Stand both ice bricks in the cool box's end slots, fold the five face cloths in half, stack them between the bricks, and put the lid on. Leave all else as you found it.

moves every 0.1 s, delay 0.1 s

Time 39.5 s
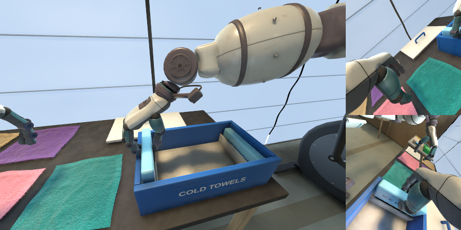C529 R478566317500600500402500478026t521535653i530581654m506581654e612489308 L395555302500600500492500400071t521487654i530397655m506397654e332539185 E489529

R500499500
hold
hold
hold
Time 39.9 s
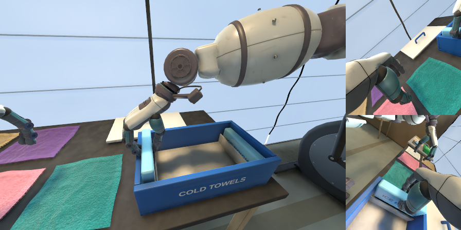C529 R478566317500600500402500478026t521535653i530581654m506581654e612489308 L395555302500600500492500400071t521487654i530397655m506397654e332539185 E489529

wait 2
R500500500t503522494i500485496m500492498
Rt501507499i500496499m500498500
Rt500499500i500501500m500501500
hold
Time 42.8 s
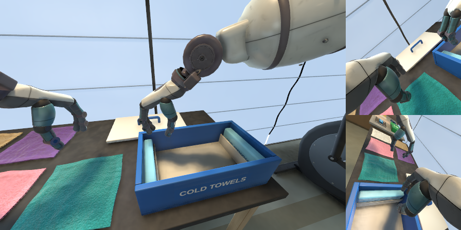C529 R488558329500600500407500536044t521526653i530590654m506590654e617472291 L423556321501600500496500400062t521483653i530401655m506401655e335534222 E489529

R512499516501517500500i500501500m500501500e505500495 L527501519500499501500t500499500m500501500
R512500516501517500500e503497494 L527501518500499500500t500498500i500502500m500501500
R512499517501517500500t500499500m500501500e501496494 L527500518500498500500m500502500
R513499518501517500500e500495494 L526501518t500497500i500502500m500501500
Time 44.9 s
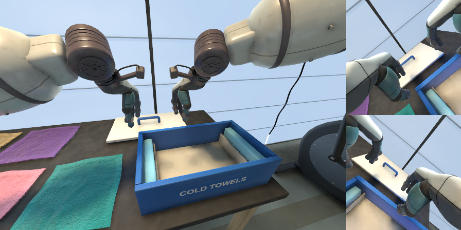C529 R508558357500600500465500594049t521524653i530593654m506593654e620473288 L461558347500600500504500400050t521477653i530407655m506407654e359526271 E489529

R498499499 B492516501
B490521501
B488525501
B487528501
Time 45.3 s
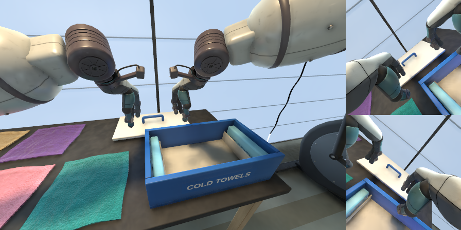C529 R508558357500600500465500594049t521524653i530593654m506593654e622473289 L461558348500600500504500400050t521477653i530407655m506407654e360526272 E489529

B485531501
B484534501
B482536501
B482538502
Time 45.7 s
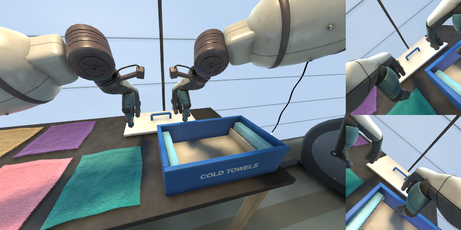C529 R508558357500600500465500594049t521524653i530593654m506593654e622473290 L461558348500600500504500400050t521477653i530407655m506407654e361526272 E489529

B481539502
B481540501
B480540501
B481540501
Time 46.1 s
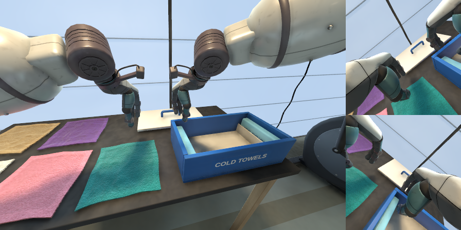C529 R508558357500600500465500594049t521524653i530593654m506593654e623473290 L461558348500600500504500400050t521477653i530407655m506407654e361526272 E489529

B481539502
B482537502
B483535502
B485532501
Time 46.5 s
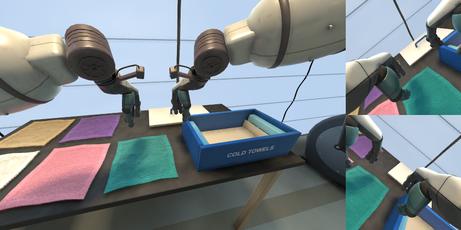C529 R508558357500600500465500594049t521524653i530593654m506593654e621473289 L461558348500600500504500400050t521477653i530407655m506407654e359526271 E489529

B487529501
B488525501
B490522501
B492517500
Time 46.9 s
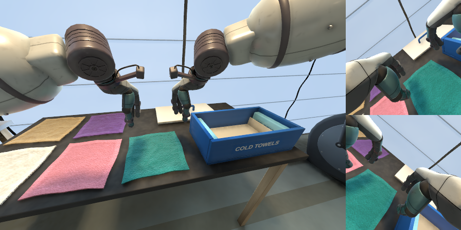C529 R508558357500600500465500594049t521524653i530593654m506593654e621473289 L461558348500600500504500400050t521477653i530407655m506407654e359526271 E489529

B494513500
R501501501 B496508500
hold
hold
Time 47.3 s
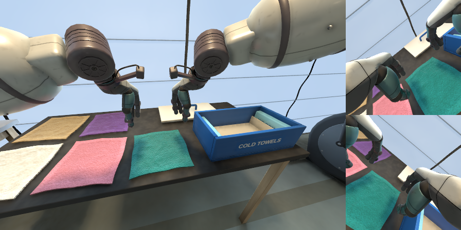C528 R508558357500600500465500594049t521524653i530593654m506593654e621473289 L461558348500600500504500400050t521477653i530407655m506407654e360526271 E489529

hold
R500509501 L501509500
R499519500 L500519499
R498532500500499500500 L499532499500499500500
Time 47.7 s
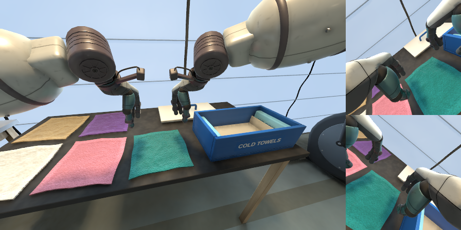C529 R508560357500600500465500594049t521524653i530593654m506593654e620473289 L461560347500600500504500400050t521477653i530407655m506407654e359527271 E489529

R498540502 L499540501e497517499
R498545502500499500500e497521521 L500545500
R498545502500499500500e502533525 L500545499500499500500
R498545501e502534524 L500545499
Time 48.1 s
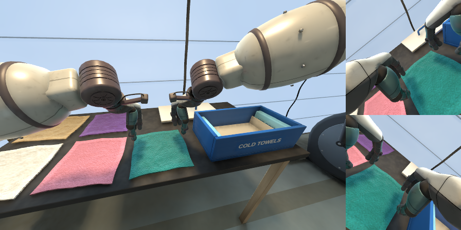C529 R507576357500600500464500593049t521524653i530593654m506593654e619478295 L461576347500600500505500400050t521477653i530407655m506407654e358534271 E489529

R498543501500499501500 L501543500
R498536501 L500536499
R498526500 L500526499500499500500
R499513500 L500513499
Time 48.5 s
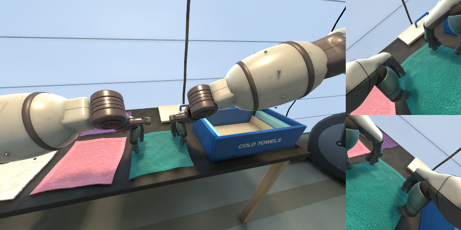C529 R506593358500600500463500593049t521524653i530593654m506593654e618490305 L461593347500600500506500400050t521477653i530407655m506407654e357544270 E489529

hold
R501500500
L500500500
hold
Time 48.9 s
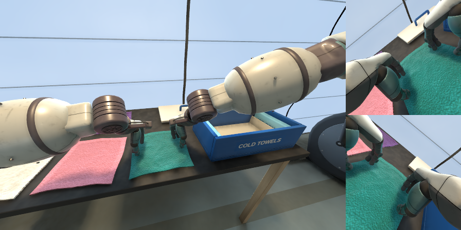C529 R506594358500600500463500593049t521524653i530593654m506593654e618491305 L461594347500600500507500400050t521477653i530407655m506407654e357545271 E489529

R500502500 L500502500
R500503500 L500503500
R500503500 L500504500
R500503500 L499504500
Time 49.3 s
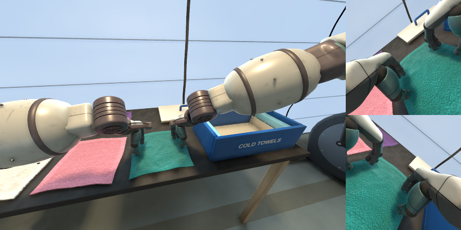C529 R506595358500600500463500593049t521524653i530593654m506593654e618491305 L461595347500600500506500400050t521477653i530407655m506407654e358545271 E489529

R500503500 L499503500
R500503500 L500503500
hold
hold
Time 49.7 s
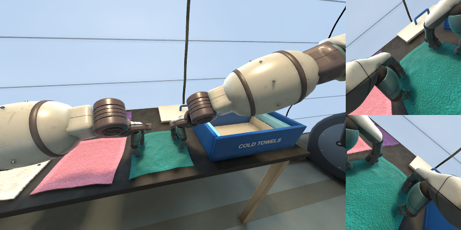C529 R506596358500600500463500593049t521524653i530593654m506593654e618492306 L461596347500600500507500400050t521477653i530407655m506407654e357546271 E489529

hold
L500500500
R500501500 L500502500
R500503500 L500503500
R500504500 L500504500
R500503500 L500504500
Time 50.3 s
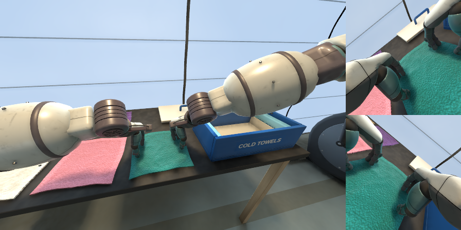C529 R506597358500600500463500593049t521524653i530593654m506593654e617492306 L461597347500600500507500400050t521477653i530407655m506407654e357547271 E489529

R500503500 L500504500
R500503500 L500504500
R500503500t501499500
Rt501499501
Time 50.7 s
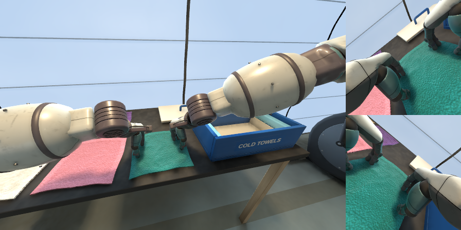C528 R506598358500600500463499593049t521524653i530593654m506593654e617493307 L461598347500600500507500400050t521477653i530407655m506407654e357547271 E489529

R500503500i499500500 Lt500501500
Lm499499501
hold
Rt502498500
R500504500 Li501500500
hold
Rt501500500i500499500m500499500 Lt500499500i500502500m500501500
R500503500t501503500 Lt500497500
Rt501509499i500495500m500497500 Lt501490499i500506499m500503499
Rt502515498i500491499m500495499 Lt501483497i500511498m500506498
Rt502519497i500487498m500493499 Lt502480496i500513497m500508498
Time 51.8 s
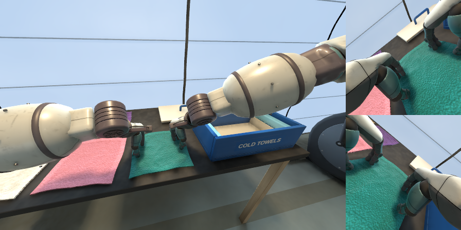C528 R506598358500600500463499593044t521528653i529591655m506592654e617493307 L461598347500600500506500400044t521473653i530409654m506408654e357547271 E489529

R500503499t502518496i500486497m500492498 Lt502481496i500513498m501509499
R500503499t501509498i500492499m500494499 Lt501490498i500507499
Rt499500500i500497500m500495500 L499503499t499499500i500502500
Rt499495502i500501501m500498501 Lt499505502i500500501m500503501
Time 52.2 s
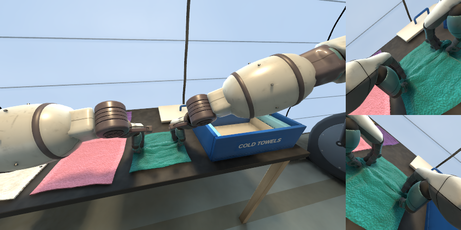C529 R506598358499600501463499593018t523544650i529580653m506585653e617493307 L461598347500600500506500400015t523454649i530422652m506416653e357547271 E489529

R501503500t499494502 L500504499t498507503i500498502
Rt499495502m500498500 Lt499507502i500498501m499502500
Rt499494501i500503501m500499500 Lt499506502i500497501m500501500
Rt499491501i500505501m500501500 L499504500t499509502i500495501m500498501
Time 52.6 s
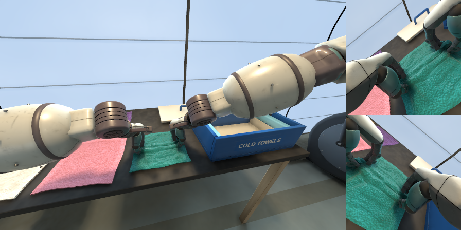C528 R506598359499600501463499593022t522540652i529580653m506585654e617493307 L461598348500600501506501400022t522460651i530420654m506416654e357547271 E489529

Rt499489502i500507502m500502501 Lt499510502i500493501m500497501
Rt500490502 Lt499510502i500493501
Rt500491502i501507501m500502501 Lt499510501i500494501m500496501
Rt500492501i501507500 Lt499510501i500494501
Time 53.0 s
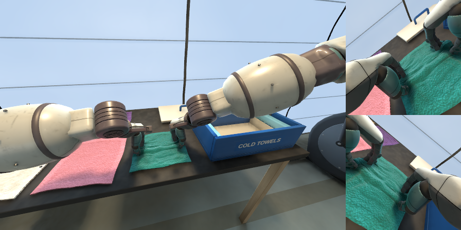C528 R506598358499600501463499593031t521533653i530583654m506586654e617493307 L461598348500600500506500400030t522466653i530416654m506415654e357547271 E489529

Rt500492501i501507501 Lt499510501m499496501
R500504500t500494501i500504501m500500501 Lt499507501i500496501m499498501
Rt500497501i500504501 L500504500t500504501i500498501
Rt500505500i500499500m500499500 Lt500497500i500502500m500501500
Rt501510498i500496499m500497499 Lt501492499i500505499m500502500
